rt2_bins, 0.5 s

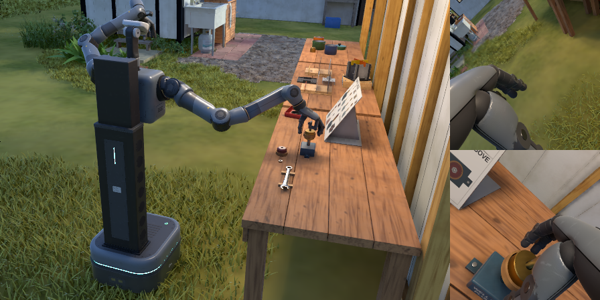R 158 -886 961, -1 -1 -100, 18 -98 1, 74, tips 17 1 124, 28 91 125, 6 92 125, -13 41 65. L 578 184 1253, 0 0 -100, -100 -1 0, 96, tips 17 13 122, 29 -106 123, 6 -107 125, -18 -107 121. Base. Camera -1837 -1077 1719, 87 27 -41, 31 -95 4

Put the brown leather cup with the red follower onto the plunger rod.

0 128 130 189 128 128 128 59 128 128 128 128 128 128 128 128 128 128 128 129 128 128 128 128 128 128 0 128 128 128 128 128 128 128 128 128 128 128 128 128 128 128
